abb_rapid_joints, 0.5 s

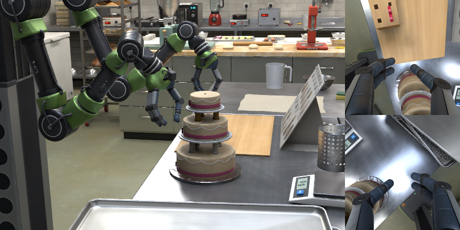R joints 6 8 133 23 -100 129, 520 -251 254, 26 -22 -94, -64 -76 0, 36, tips 0 -27 145, 12 26 147, -12 26 146. L joints 6 15 120 11 -95 163, 555 259 229, 2 6 -100, 97 -25 0, 32, tips 0 25 146, 12 -24 147, -12 -24 147. Torso joints 690. Base. Camera 849 -1681 656, -21 94 -26, 98 21 -2
T_ROB_R: MoveAbsJ [6.0,7.5,132.8,23.2,-100.5,129.4], vmax, fine, tool0;
T_ROB_R: g_MoveTo 36.1;
T_ROB_R: Set_thumb [0.0,-27.1,145.5];
T_ROB_R: Set_index [11.5,26.0,146.9];
T_ROB_R: Set_middle [-11.5,26.2,146.4];
T_ROB_L: MoveAbsJ [6.1,14.8,119.8,10.6,-95.5,162.8], vmax, fine, tool0;
T_ROB_L: g_MoveTo 32.2;
T_ROB_L: Set_thumb [0.0,25.3,145.8];
T_ROB_L: Set_index [11.5,-23.7,146.9];
T_ROB_L: Set_middle [-11.5,-24.3,147.1];
Set_torso [690.4];
Set_base [0.0,0.0,0.0];

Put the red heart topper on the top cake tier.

T_ROB_R: MoveAbsJ [6.0,7.5,132.8,23.1,-100.5,129.4], vmax, fine, tool0;
T_ROB_R: g_MoveTo 36.5;
T_ROB_R: Set_thumb [0.0,-27.3,145.5];
T_ROB_R: Set_index [11.5,26.3,147.0];
T_ROB_R: Set_middle [-11.5,26.2,146.8];
T_ROB_L: MoveAbsJ [24.2,14.5,108.0,19.4,-90.0,160.8], vmax, fine, tool0;
T_ROB_L: g_MoveTo 28.2;
T_ROB_L: Set_thumb [0.0,23.2,145.6];
T_ROB_L: Set_index [11.5,-22.5,146.7];
T_ROB_L: Set_middle [-11.5,-22.0,146.9];
Set_base [0.0,0.1,0.0];
